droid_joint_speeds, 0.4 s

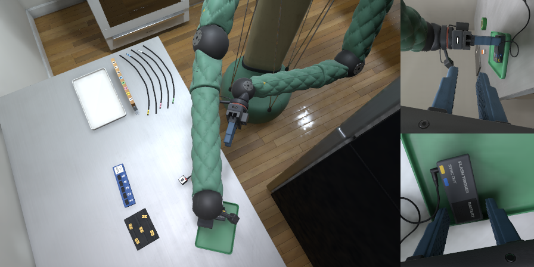R joints 62 6 -37 32 37 -86 101, 1064 -184 33, 1 3 -100, 100 3 1, 47. L joints 28 6 -57 93 -50 -55 -29, 827 -165 125, 99 -10 -6, -4 20 -98, 25. Torso joints 883. Camera 1159 -193 1002, -36 -8 -93, -21 98 0

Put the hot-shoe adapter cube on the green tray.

[-0.03, 0.15, -0.18, 0.33, 0.13, -0.13, -0.43, 0.57, 0.00, 0.00, 0.00, 0.00, 0.00, 0.00, 0.00, 0.78, -0.002]
